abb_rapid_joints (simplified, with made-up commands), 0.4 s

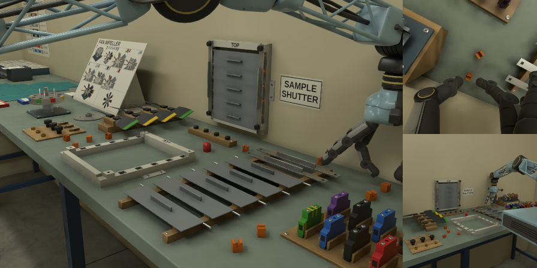R joints 26 72 29 41 -29 72 -130, 950 -275 902, 0 -2 -100, -55 84 -1, 27, tips 0 -27 176, 30 124 158, 0 24 178, -30 124 158. Torso joints 522. Camera 214 -790 1225, 46 84 -29, 88 -48 0
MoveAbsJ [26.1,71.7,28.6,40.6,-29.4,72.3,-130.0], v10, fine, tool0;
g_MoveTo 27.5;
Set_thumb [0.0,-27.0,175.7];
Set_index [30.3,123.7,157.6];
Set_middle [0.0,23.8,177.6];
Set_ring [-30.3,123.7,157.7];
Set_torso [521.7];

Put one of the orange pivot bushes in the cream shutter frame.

MoveAbsJ [26.1,73.3,28.5,40.8,-29.6,69.9,-130.9], v80, fine, tool0;
g_MoveTo 20.1;
Set_thumb [0.0,-21.5,175.4];
Set_index [30.3,124.3,156.6];
Set_middle [0.0,19.5,178.1];
Set_ring [-30.3,124.3,156.6];
